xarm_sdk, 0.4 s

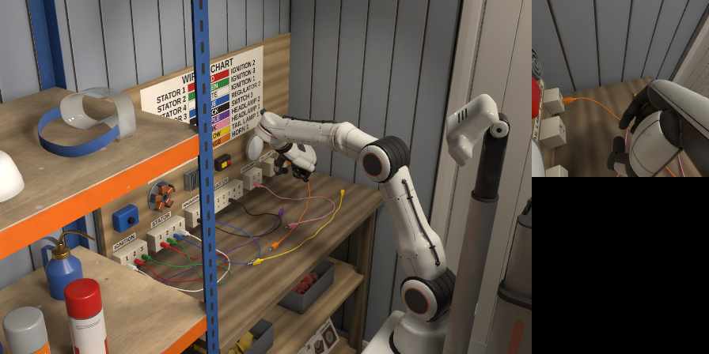R 671 -306 98, 41 -22 -89, -62 -78 -10, 5, tips 24 47 154, 25 86 156, 9 62 105, -14 57 94, -30 56 85. Base. Camera -291 1284 1011, 50 -74 -45, -83 -56 1
arm.set_servo_cartesian([671.3, -306.3, 97.6, -173.8, -26.9, -41.2])
arm.set_gripper_position(33)
arm.move_thumb(24.3, 47.2, 154.3)
arm.move_index(25.1, 85.9, 156.3)
arm.move_middle(9.2, 61.7, 105.0)
arm.move_ring(-13.9, 57.4, 94.1)
arm.move_little(-30.5, 55.5, 84.7)
base.move(0.0, 0.0, 0.0)

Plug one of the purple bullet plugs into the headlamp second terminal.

arm.set_servo_cartesian([646.9, -209.7, 68.1, -178.6, -25.3, -59.0])
arm.set_gripper_position(34)
arm.move_thumb(24.2, 47.0, 154.3)
arm.move_index(24.8, 85.8, 156.2)
arm.move_middle(9.1, 61.8, 105.2)
arm.move_ring(-13.9, 57.4, 94.2)
arm.move_little(-30.4, 55.5, 84.3)
base.move(0.1, -0.1, 0.0)
